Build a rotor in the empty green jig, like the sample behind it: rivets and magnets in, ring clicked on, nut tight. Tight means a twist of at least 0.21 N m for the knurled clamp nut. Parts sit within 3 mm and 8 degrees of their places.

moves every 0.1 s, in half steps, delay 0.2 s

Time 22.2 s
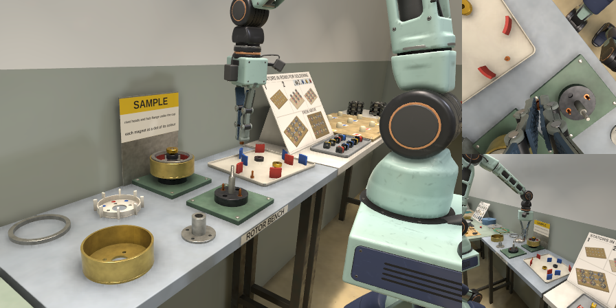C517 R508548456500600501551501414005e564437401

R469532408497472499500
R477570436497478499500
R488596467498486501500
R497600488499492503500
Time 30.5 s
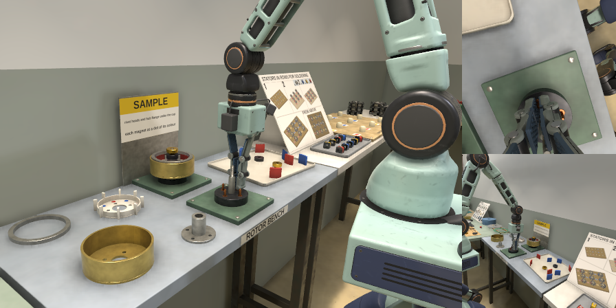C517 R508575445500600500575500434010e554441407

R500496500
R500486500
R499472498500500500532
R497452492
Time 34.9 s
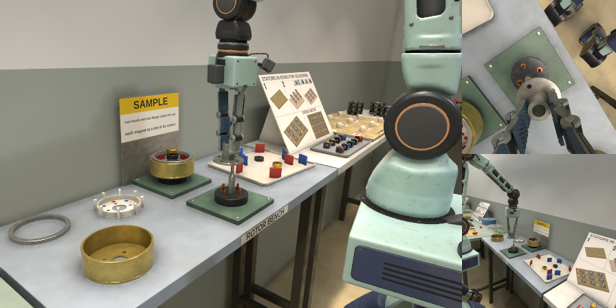C517 R503549436500600499557499418027e567436395

R501516504
R500506500
hold
hold
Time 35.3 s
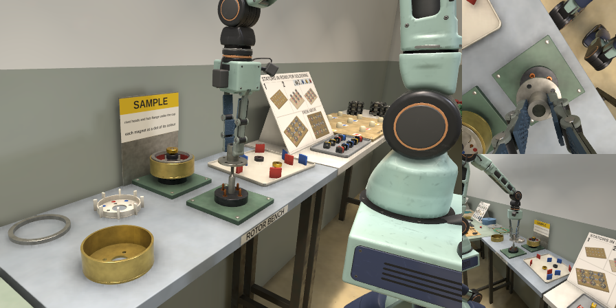C517 R505552440500600500556500417027e566436397

R500508500500502500500
R500518500
R500528500
R500534500
R500538500
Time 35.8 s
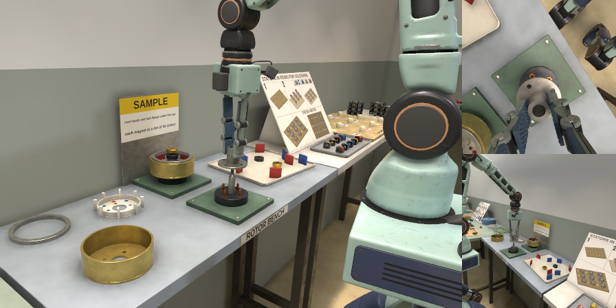C517 R504554440500600500555500416027e565437398

R500538500
R500534500
R500532500
R500528500
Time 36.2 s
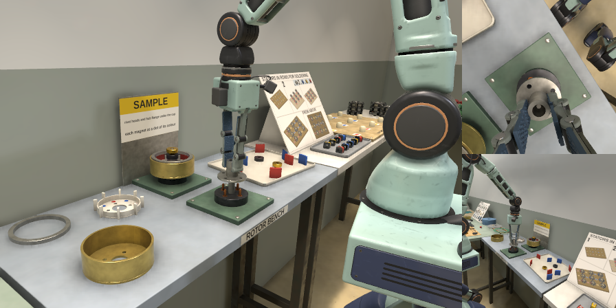C517 R504562440500600500555500416027e560438400

R500524500
R500520500
R500514500
R500508500
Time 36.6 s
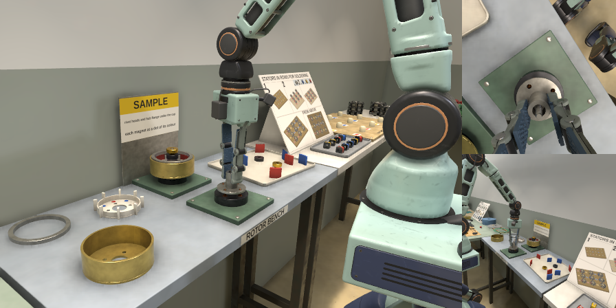C517 R504569440500600500555500416027e556439403

hold
hold
R500502500500500500515
hold
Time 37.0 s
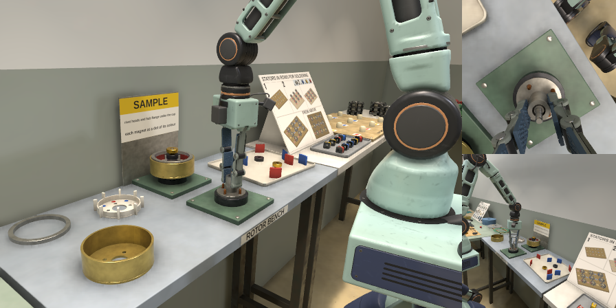C517 R504571440500600500555500416027e555439404

hold
hold
R499492498500500500540
R498478497500500500540
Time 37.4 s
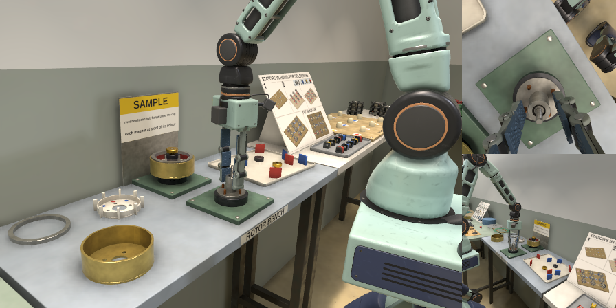C517 R504571440500600500555500416042e555440404

R484466479500500500540
R467464453500500500540
R445472426500500500540
R434488410500500500540
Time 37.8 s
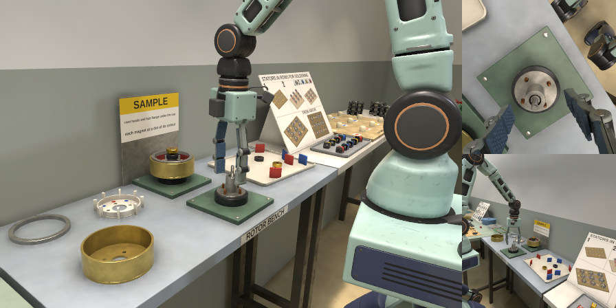C517 R502566437500600500555500416080e557439402

R427502399500500500533
R426510398
R424512399498498501500
R424512399e444520477
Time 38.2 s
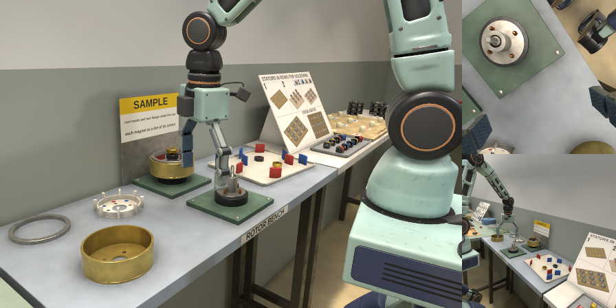C517 R487564417500600501555501416135e554439398

R426512398
R425514396
R430520407
R438528416
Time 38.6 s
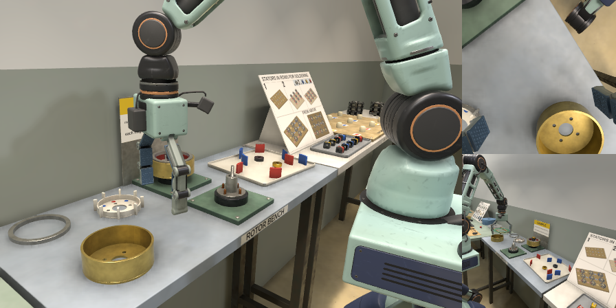C517 R470566395500600500555500417134e541443393

R453534435
R476534470
R492524491
hold
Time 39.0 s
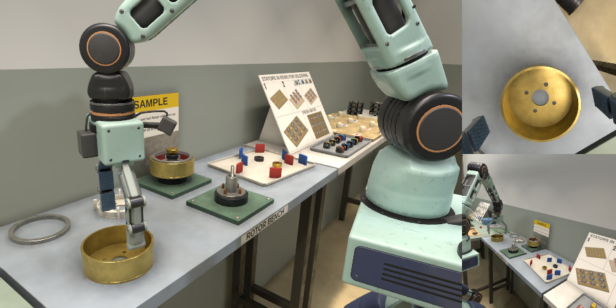C517 R457573379501600500555500417134e528451387

R500502500
hold
hold
R501500502
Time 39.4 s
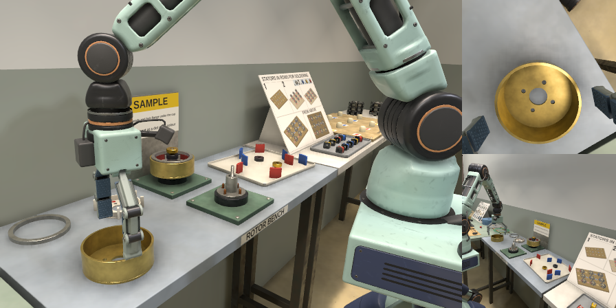C517 R457575379500600500555500417134e526452387

hold
R501500502
R501500502
hold
hold
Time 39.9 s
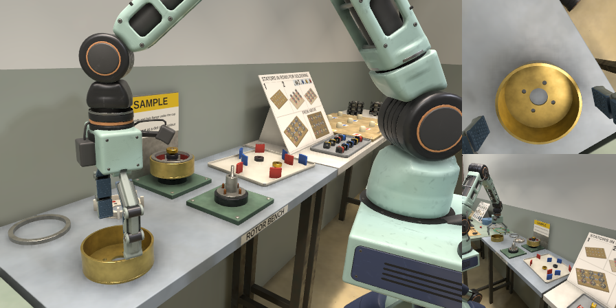C517 R457575379500600500555500417134e527452387

R500510500
R497520499
R497528499
R498528501
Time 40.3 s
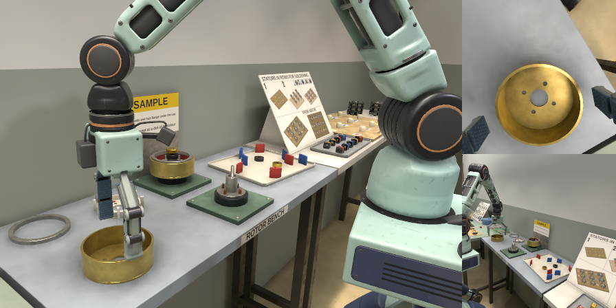C517 R457576379500600500555500417134e526452387

R500522500
R500510500
R500504500500500500500
hold
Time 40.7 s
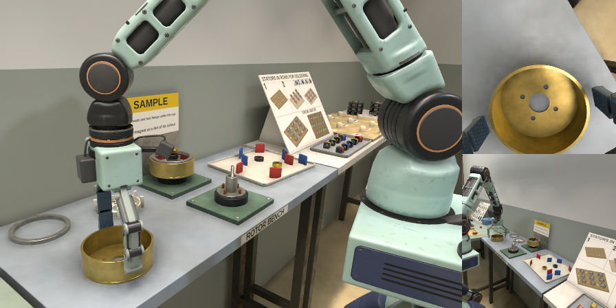C517 R457581379500600500555500417134e523455387

R500500500
R500500500500500500466
hold
R500502500
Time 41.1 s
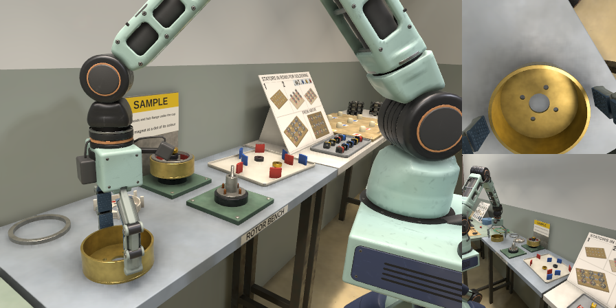C517 R457582379500600500555500417134e523455387

hold
hold
hold
hold
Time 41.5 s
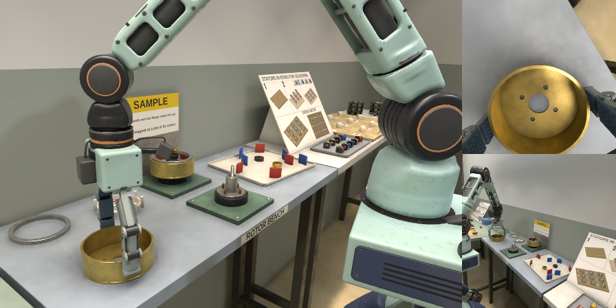C517 R457582379500600499555500417116e523455387

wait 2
R502486503
R507470510500504500500
R521450532500508500500
R543434558500514500500
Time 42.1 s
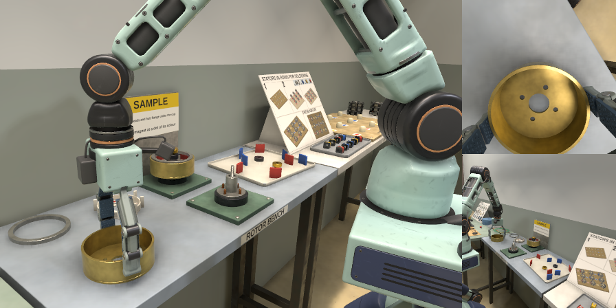C517 R457581379500600500555499417115e523454387

R559434579500520500500
R567440592500524500500
R571448594500526500500
R570450593502528499500
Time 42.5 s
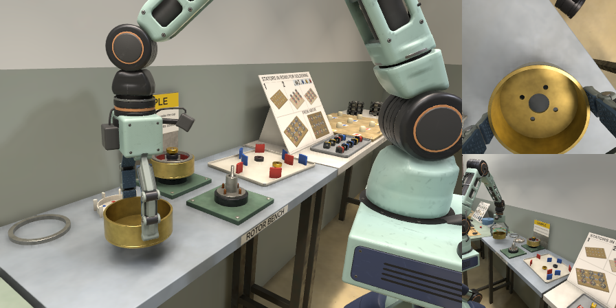C517 R465570390500600500546500411115e535446391

R570448596501530497500
R568450594501530497500
R571452597502528499500
R571460594502526499500
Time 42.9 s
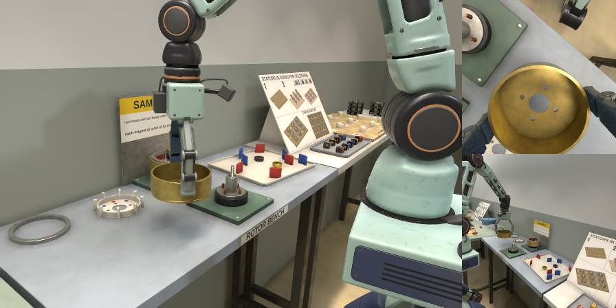C517 R481559410499600500527500404115e552439395

R567474592500524500500
R562492588500520500500
R547518565502514499500
R526542536501508497500
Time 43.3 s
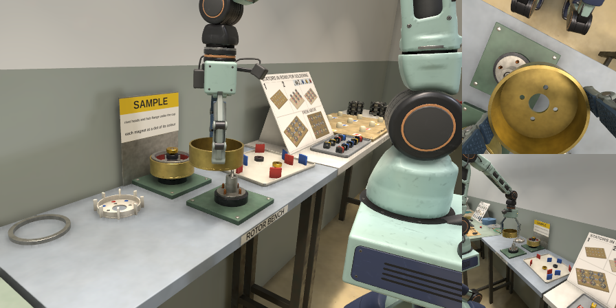C517 R497552431499600499507500400115e564437395

R509546513
R502536503
R502516499503500501500
hold
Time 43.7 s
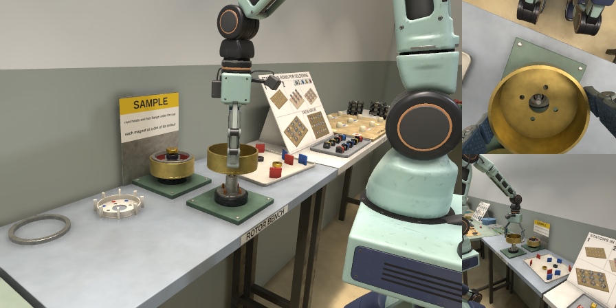C517 R504559440500600499500499400115e561437399

hold
hold
hold
hold
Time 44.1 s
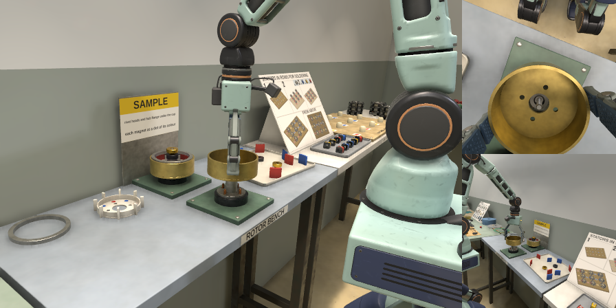C517 R505562440500600500500500400115e560438399

R499496498
hold
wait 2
R500502500499500503500
R503508501
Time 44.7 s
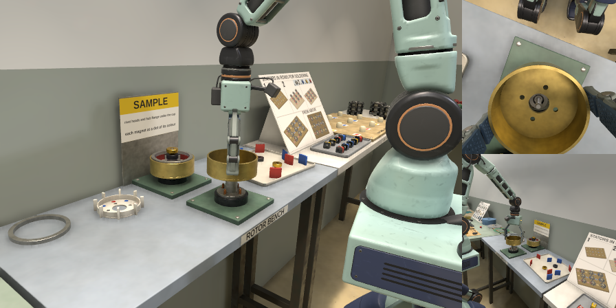C517 R504562440500600500500500400115e560438399

R503514501
R502518499
R500522500
R500522500
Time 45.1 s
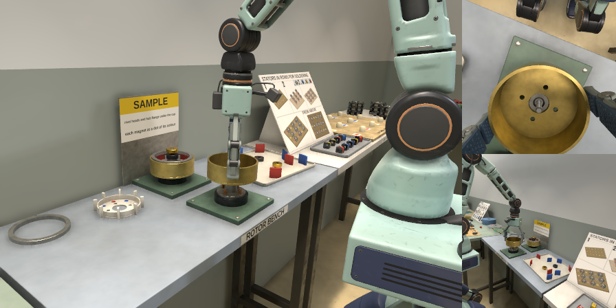C517 R505565440499600500499500400115e559438400

R500522500
R502518499
R502516499
R502512499501500497500
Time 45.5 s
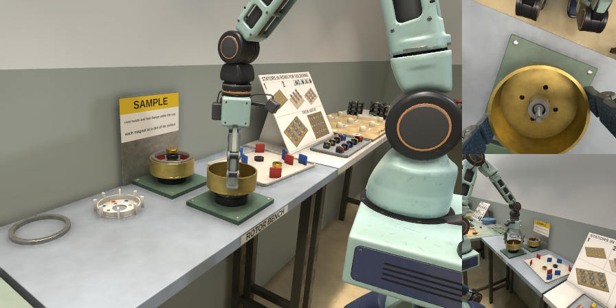C517 R504571440499600500500500400115e555439401

R500504500
hold
hold
hold
